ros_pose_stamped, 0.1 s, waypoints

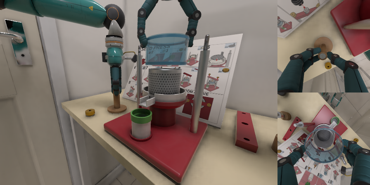R 435 154 228, 0 -1 -100, -59 80 0, 91, tips 0 -55 146, 12 54 146, -12 54 147. L 440 339 78, -1 1 -100, -70 -71 0, 14, tips 0 15 145, 12 -15 146, -12 -16 146. Base. Head 34 15. Camera 170 53 174, 80 55 -26, 56 -83 0
right_pose: {position: {x: 0.4351, y: 0.1542, z: 0.2283}, orientation: {x: 0.313, y: -0.950, z: 0.002, w: 0.003}}
right_gripper: {position: 0.0912}
right_thumb: {thumb_x: 0.0000, thumb_y: -0.0547, thumb_z: 0.1455}
right_index: {index_x: 0.0115, index_y: 0.0538, index_z: 0.1464}
right_middle: {middle_x: -0.0115, middle_y: 0.0535, middle_z: 0.1470}
left_pose: {position: {x: 0.4405, y: 0.3387, z: 0.0780}, orientation: {x: -0.925, y: 0.381, z: 0.007, w: 0.001}}
left_gripper: {position: 0.0140}
left_thumb: {thumb_x: 0.0000, thumb_y: 0.0155, thumb_z: 0.1449}
left_index: {index_x: 0.0115, index_y: -0.0151, index_z: 0.1459}
left_middle: {middle_x: -0.0115, middle_y: -0.0163, middle_z: 0.1462}
base: {forward: 0.0000, left: 0.0000, turn_left: 0.000}
head: {pan: 0.600, tilt: 0.262}

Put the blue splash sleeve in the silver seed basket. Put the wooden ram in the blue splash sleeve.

right_pose: {position: {x: 0.4363, y: 0.1544, z: 0.2207}, orientation: {x: 0.310, y: -0.951, z: 0.004, w: 0.002}}
right_gripper: {position: 0.0760}
right_thumb: {thumb_x: 0.0000, thumb_y: -0.0424, thumb_z: 0.1457}
right_index: {index_x: 0.0115, index_y: 0.0432, index_z: 0.1468}
right_middle: {middle_x: -0.0115, middle_y: 0.0438, middle_z: 0.1470}
left_pose: {position: {x: 0.4408, y: 0.3386, z: 0.0789}, orientation: {x: -0.925, y: 0.380, z: 0.007, w: 0.001}}
left_gripper: {position: 0.0000}
left_thumb: {thumb_x: 0.0000, thumb_y: 0.0028, thumb_z: 0.1398}
left_index: {index_x: 0.0115, index_y: -0.0046, index_z: 0.1420}
left_middle: {middle_x: -0.0115, middle_y: -0.0043, middle_z: 0.1422}
base: {forward: 0.0000, left: 0.0004, turn_left: 0.000}
head: {pan: 0.597, tilt: 0.261}
